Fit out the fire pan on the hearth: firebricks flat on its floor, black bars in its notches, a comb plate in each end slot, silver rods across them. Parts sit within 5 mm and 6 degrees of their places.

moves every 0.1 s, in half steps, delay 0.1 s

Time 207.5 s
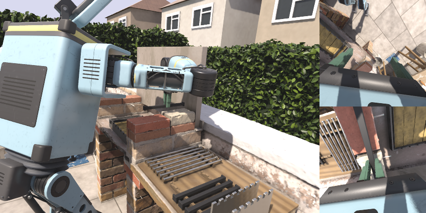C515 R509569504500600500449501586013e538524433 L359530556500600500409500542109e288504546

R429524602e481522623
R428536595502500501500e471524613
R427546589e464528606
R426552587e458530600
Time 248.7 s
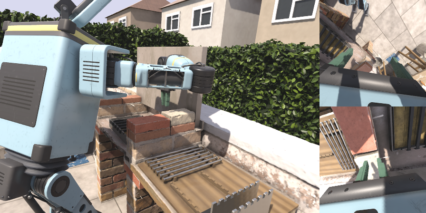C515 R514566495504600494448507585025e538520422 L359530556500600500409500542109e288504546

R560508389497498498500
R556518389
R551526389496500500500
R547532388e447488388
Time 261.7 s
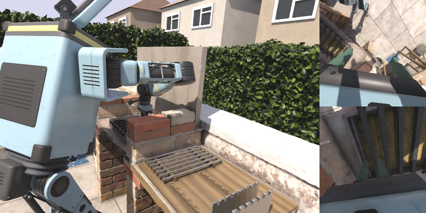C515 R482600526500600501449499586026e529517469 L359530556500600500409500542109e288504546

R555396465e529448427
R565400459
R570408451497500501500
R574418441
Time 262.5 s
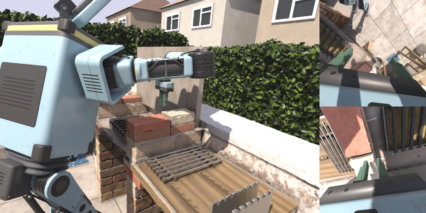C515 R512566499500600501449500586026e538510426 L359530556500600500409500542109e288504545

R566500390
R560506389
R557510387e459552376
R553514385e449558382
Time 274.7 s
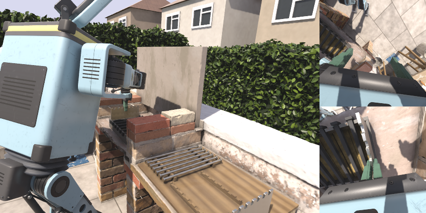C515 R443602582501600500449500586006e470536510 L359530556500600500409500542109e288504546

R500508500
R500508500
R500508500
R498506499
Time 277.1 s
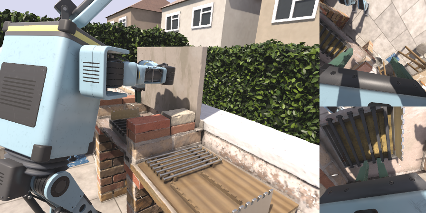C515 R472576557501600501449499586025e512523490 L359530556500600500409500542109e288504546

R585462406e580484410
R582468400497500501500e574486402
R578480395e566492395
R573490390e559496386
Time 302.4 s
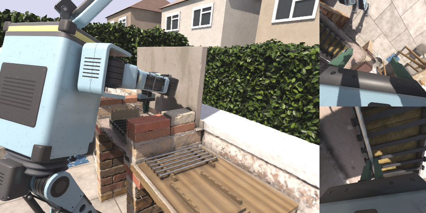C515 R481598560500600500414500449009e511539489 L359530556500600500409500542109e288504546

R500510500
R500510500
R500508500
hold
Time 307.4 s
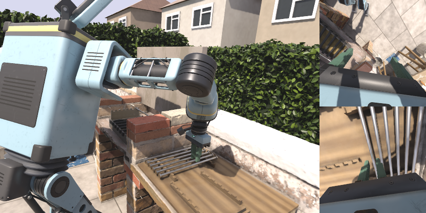C515 R545615444501600500449500586019e525514384 L359530556500600500409500542109e288504546

R500526500
R500516500
R500508500
hold
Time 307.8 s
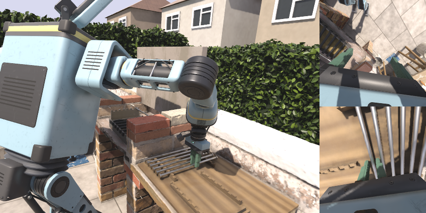C515 R545621444501600500449500586019e527516387 L359530556500600500409500542109e288504546

hold
hold
R500500500500500500481
hold
hold
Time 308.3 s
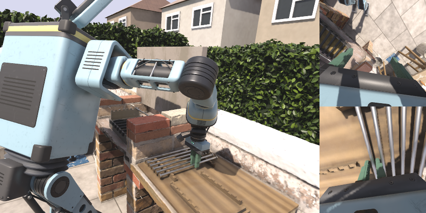C515 R545621444501600501449500586010e527516387 L359530556500600500409500542109e288504546

hold
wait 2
R500478500
R499454502500498500500
R491424516500490500500e480488470
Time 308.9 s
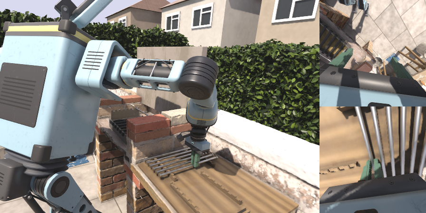C515 R545618444501600500449500586009e525514385 L359530556500600500409500542109e288504546

R481402528500482500500
R474390540500474500500
R470390547499470502500
R467390553499468502500
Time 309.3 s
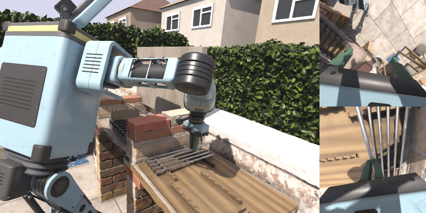C515 R542600449501600501439500579009e523512381 L359530556500600500409500542109e288504546

R465392556500468500500
R460400565500468500500
R454412575498468499500
R448432590498464499500
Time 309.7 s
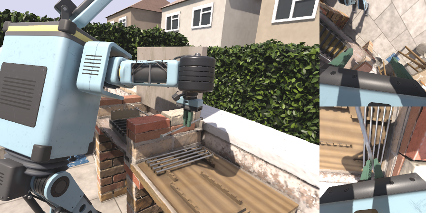C515 R534577462500600500422500563009e525513385 L359530556500600500409500542109e288504546

R443452598500460500500
R438474605500462500500
R436488609500466500500e535526634
R436496609500468500500e524520634
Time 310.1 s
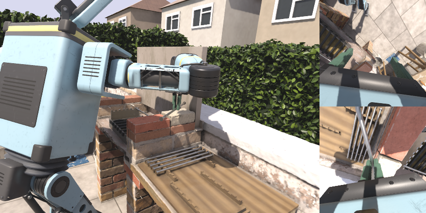C515 R520566486500600500407501536009e537521414 L359530556500600500409500542109e288504546

R437498612500468500500e512516634
R435502611500468500500
R435498611502468501500
R434498610502466501500
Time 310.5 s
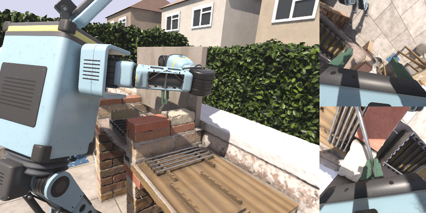C515 R506566510500600499401501513009e537525444 L359530556500600500409500542109e288504546

R435498611501466498500
R435502611501466498500
R436508609502464501500e449500611
R436522606502464501500e443502601
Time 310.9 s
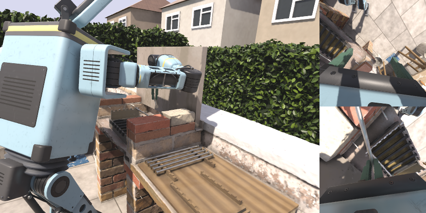C515 R491566533501600500401501487009e528526471 L359530556500600500409500542109e288504546

R438540598502466501500e438510591
R441564588502468501500
R449584572500470500500
R458586556500472500500
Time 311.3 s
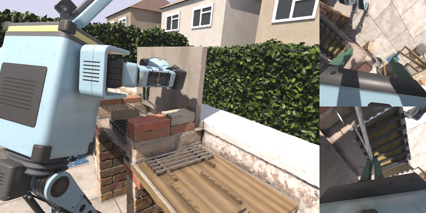C515 R478577554500600500408500462009e514531488 L359530556500600500409500542109e288504546

R469576542503476499500
R483562525503486499500
R494546510
R501530503
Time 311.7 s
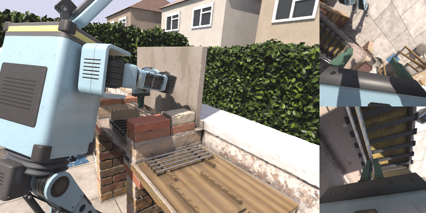C515 R472591561501600500414501449009e508536492 L359530556500600500409500542109e288504546

R500518500
R500508500
hold
hold
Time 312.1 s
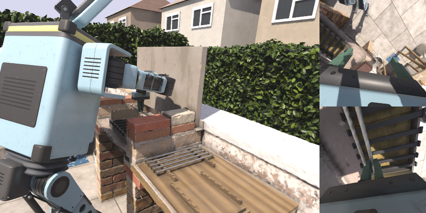C515 R472596561501600500414501449009e507538492 L359530556500600500409500542109e288504546

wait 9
R501502498
R500506500
R498510499
R498510499
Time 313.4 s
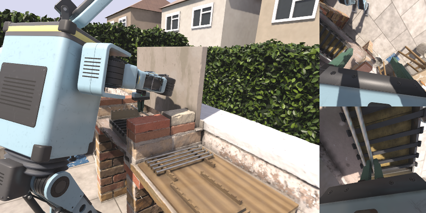C515 R472596561501600501414501449009e507539492 L359530556500600500409500542109e288504546

R498510499
R500510500
R500510500
R500510500
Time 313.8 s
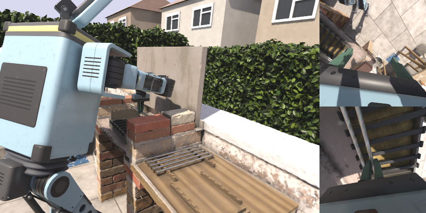C515 R472599561501600501414501449009e507540492 L359530556500600500409500542109e288504546

R500510500e499498502
R500508500
hold
R498502499
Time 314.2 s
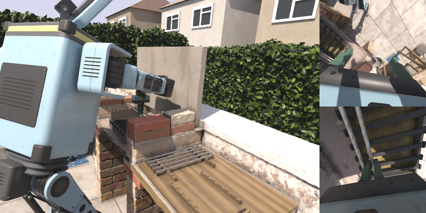C515 R472601561501600501414501449009e507540492 L359530556500600500409500542109e288504546

hold
hold
R500504500499500502510
hold
hold
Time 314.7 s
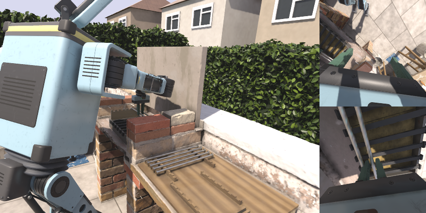C515 R472601561500600500414500449019e507540492 L359530556500600500409500542109e288504546

hold
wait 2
R500478500
R502454497
R509430484500504500500
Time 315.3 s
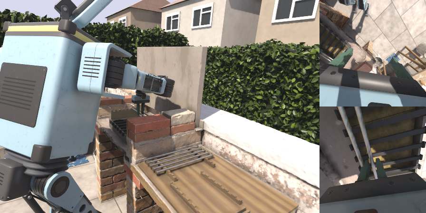C515 R472598561500600500414500449019e507538492 L359530556500600500409500542109e288504546

R522420466500508500500
R540430440500522500500
R556450417498536499500e568478431
R564462403498542499500e572480417
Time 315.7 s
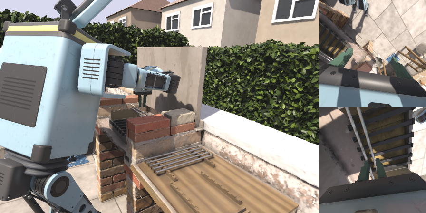C515 R478583552500600501408500460019e519533482 L359530556500600500409500542109e288504546

R565462401500540500500
R566464399500540500500
R566464399497540501500
R565470397497542501500
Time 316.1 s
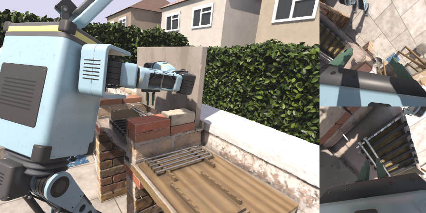C515 R492575531501600501401501489019e532529461 L359530556500600500409500542109e288504546

R566474395497544501500
R567480393498542499500
R565486392500538500500
R563492393499538502500
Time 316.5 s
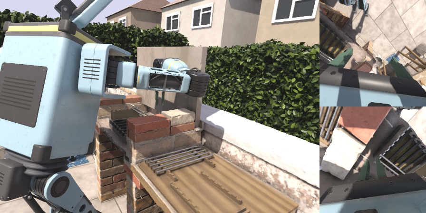C515 R505570511501600500401501517019e537527442 L359530556500600500409500542109e288504546

R563496393499540502500
R563504393498540499500
R562514395498542499500
R561526396499542502500
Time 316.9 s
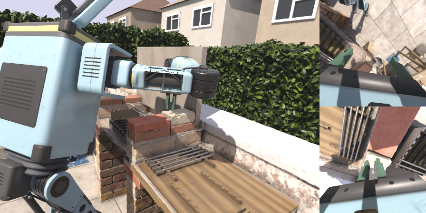C515 R520569485501600500412501548019e535520406 L359530556500600500409500542109e288504546

R559538400499542502500
R555552405500540500500e453472406
R553564413500540500500
R548576422500540500500
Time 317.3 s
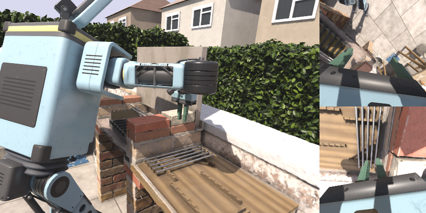C515 R531577466500600500428500570019e528515389 L359530556500600500409500542109e288504546

R543584430498538499500
R530584453501524498500
R518580473501510498500
R508562491
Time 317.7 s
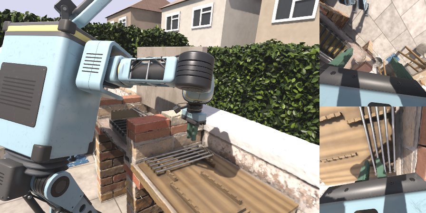C515 R541597450500600500449500586019e523511382 L359530556500600500409500542109e288504546

R501544498
R500528500
R500516500
R500508500
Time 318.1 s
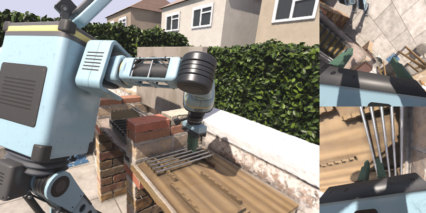C515 R541606449501600500449501586019e525513384 L359530556500600500409500542109e288504546

hold
hold
hold
hold
R502514501
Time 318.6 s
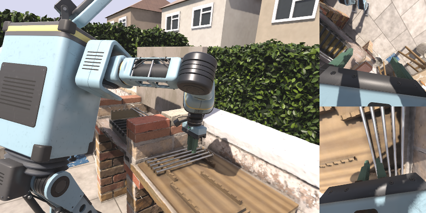C515 R541606450501600500449501586019e525513384 L359530556500600500409500542109e288504546

R502532501502500501500
R502544501
R502546501
R500542500
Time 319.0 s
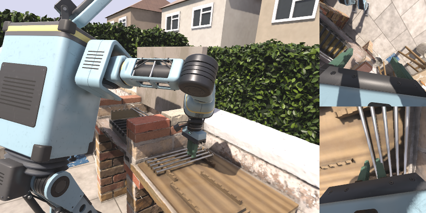C515 R542613450500600500449500586019e526514386 L359530556500600500409500542109e288504546

R499536502
R500526500
R500516500
R500506500500502500500
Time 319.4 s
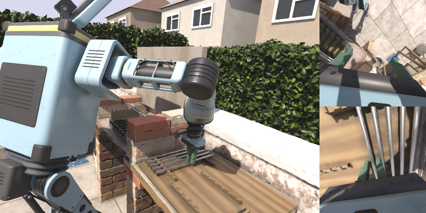C515 R541621450500600500449500586019e529517390 L359530556500600500409500542109e288504546

hold
R500500500
hold
R500500500500500500481
hold
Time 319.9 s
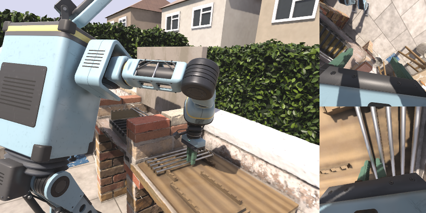C515 R541621450500600500449500586014e529517390 L359530556500600500409500542109e288504546

hold
hold
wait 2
R500480500
R499454502e486492476
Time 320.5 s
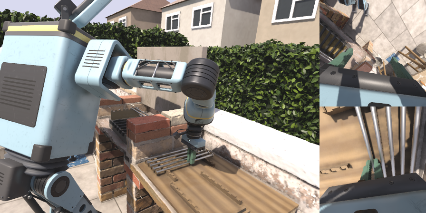C515 R541621450500600500449500586009e528516390 L359530556500600500409500542109e288504546

R497422505
R493398508500496500500
R486386520500484500500
R478384534500474500500
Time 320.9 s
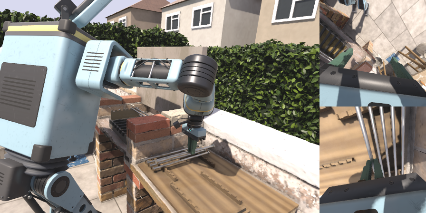C515 R541602451501600500447500585009e524512383 L359530556500600500409500542109e288504546

R472388544500468500500
R467394553498466499500e514514520
R461408567498466499500
R453422581500468500500
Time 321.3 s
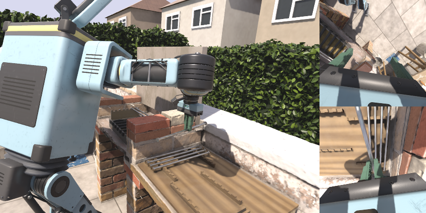C515 R534579462501600500429501570009e526514387 L359530556500600500409500542109e288504546

R447444592499464502500
R441464600499456502500
R438482605500458500500
R437494607500462500500
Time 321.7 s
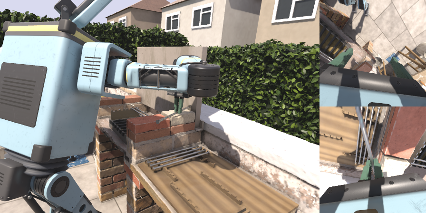C515 R522568482500600500412500547009e536521410 L359530556500600500409500542109e288504546

R437498607500466500500e519524634
R436498609500466500500e506518636
R436498609500466500500e494516633
R436500609502466501500e483514629
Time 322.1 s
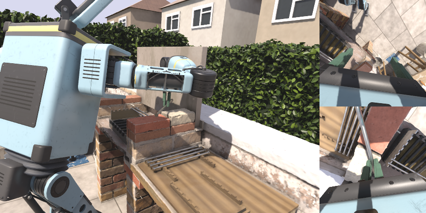C515 R508567506500600499402500522009e538525439 L359530556500600500409500542109e288504546

R436502609500466500500e473510626
R436500609501466498500e463506622
R435502608503462499500e453504616
R433510602502458501500e447504606
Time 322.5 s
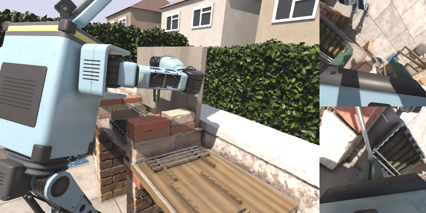C515 R494568529501600499400501496009e530527466 L359530556500600500409500542109e288504546

R432520597502462501500
R430538589500466500500
R429560574500468500500
R429578558500468500500
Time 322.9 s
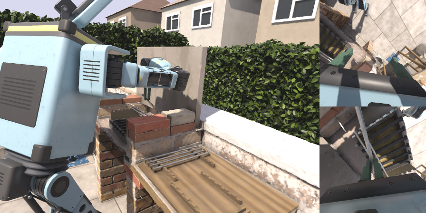C515 R479574549501600499405500468009e517530485 L359530556500600500409500542109e288504546

R439578541502470501500
R452570527502476501500
R472556516502486501500e477520516
R489542507
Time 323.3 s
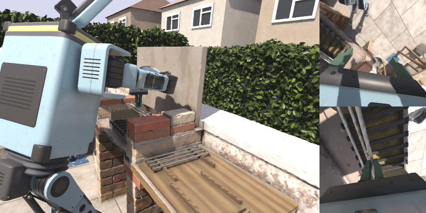C515 R466590557500600500413500450009e508537492 L359530556500600500409500542109e288504546

R499526502
R498516499
R500506500
R500502500
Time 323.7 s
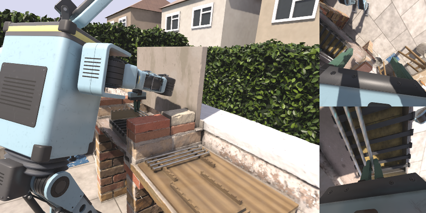C515 R466595558500600500414500449009e507539492 L359530556500600500409500542109e288504546

hold
hold
hold
R500502500498500499500
R500506500
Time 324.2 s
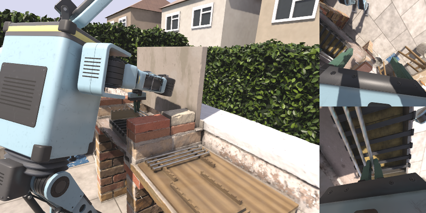C515 R466596558500600500414500449009e507539492 L359530556500600500409500542109e288504546

R500510500
R500510500
R500510500
R500510500
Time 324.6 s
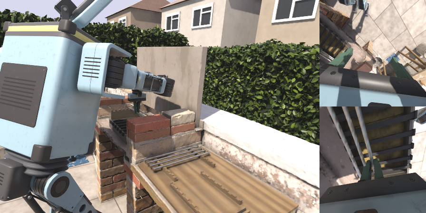C515 R466598558501600499414500449009e507540492 L359530556500600500409500542109e288504546

R500510500
R500510500
R500508500
hold
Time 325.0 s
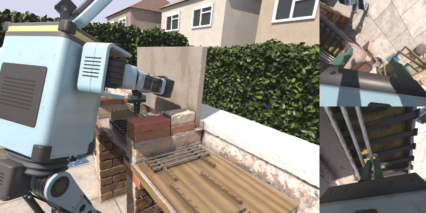C515 R466600558501600499414500449009e506541492 L359530556500600500409500542109e288504546

hold
hold
R501500498500500500510
hold
hold
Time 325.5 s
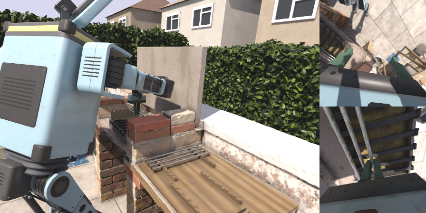C515 R466601558500600500414500449009e506541492 L359530556500600500409500542109e288504546

hold
hold
hold
R500478500
R501454498
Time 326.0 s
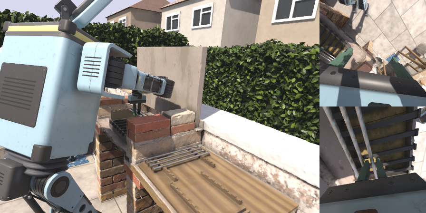C515 R466600558500600500414500449019e506541492 L359530556500600500409500542109e288504546

R514428485500506500500
R527420465498512499500
R551430440500526500500e559466451
R569450418500538500500e574476425
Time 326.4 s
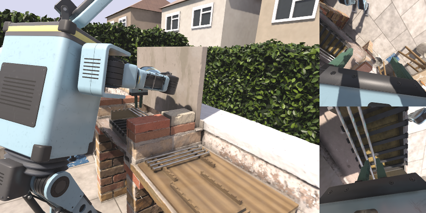C515 R470585553501600500411501455019e511536490 L359530556500600500409500542109e288504546

R579460405500544500500e576484410
R581464401498544499500e569486401
R580464403498544499500e561482396
R581466401498544499500
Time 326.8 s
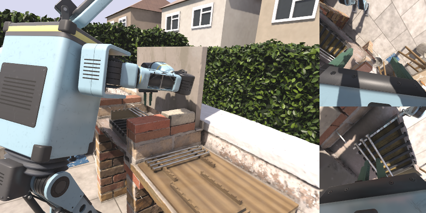C515 R487576533501600500401501485019e527531471 L359530556500600500409500542109e288504546

R580472399499546502500
R577476397499546502500
R574482393498544499500
R571488391498542499500
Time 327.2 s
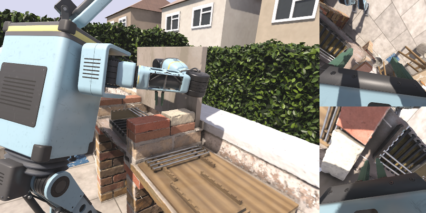C515 R504570511501600500402501519019e537527446 L359530556500600500409500542109e288504546

R570494388499542502500
R567502389499542502500
R565512389500546500500
R564524391500548500500
